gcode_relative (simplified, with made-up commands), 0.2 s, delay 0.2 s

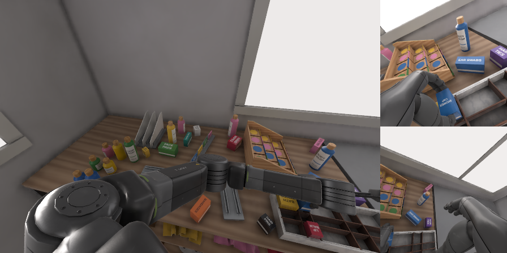R 572 -166 447, 0 0 -100, 100 0 0, 96, tips 15 -12 123, 21 106 124, 4 106 125, -13 107 122, -28 104 102. L 554 -89 111, 13 -22 -97, -87 -50 0, 50, tips 15 -15 124, 23 -79 125, 6 -80 125, -10 -43 56, -22 -42 51. Base. Head 42 36. Camera 66 57 643, 59 54 -60, 67 -74 -1

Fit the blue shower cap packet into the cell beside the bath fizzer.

T2 G91 G1 X-0.4 Y-0.9 Z-4.3 A0.0 B0.1 C0.5 S35.5
